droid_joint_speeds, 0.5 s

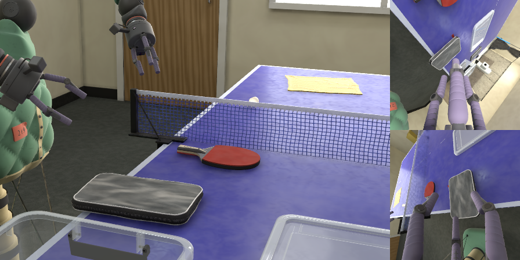R joints 33 -9 39 115 97 32 38, 483 -277 245, 73 37 -58, 32 -93 -19, 72. L joints 16 -8 41 110 71 31 11, 484 148 264, 50 -60 -62, 86 25 45, 40. Torso joints 236. Camera 1079 -1252 567, -29 91 -31, 95 32 2

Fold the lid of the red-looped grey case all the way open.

[-0.08, 0.41, -0.09, -0.28, -0.47, -0.14, -0.08, 0.39, -0.42, -0.01, 0.68, -0.52, 0.16, -0.34, -1.14, 0.84, 0.000]
